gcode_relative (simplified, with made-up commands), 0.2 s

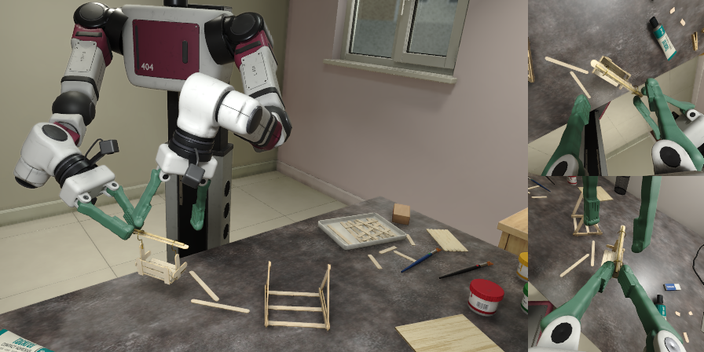R 544 147 162, 15 83 -54, 98 -18 -1, 8. L 537 216 187, 11 -26 -96, 68 -68 26, 88. Camera 1098 502 503, -91 -21 -35, -25 97 6

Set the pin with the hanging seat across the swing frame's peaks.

T1 G91 G1 X0.0 Y0.0 Z0.0 A0.0 B0.0 C0.0 S0.0
T2 G91 G1 X6.7 Y-2.5 Z0.4 A-3.5 B8.3 C11.3 S87.6
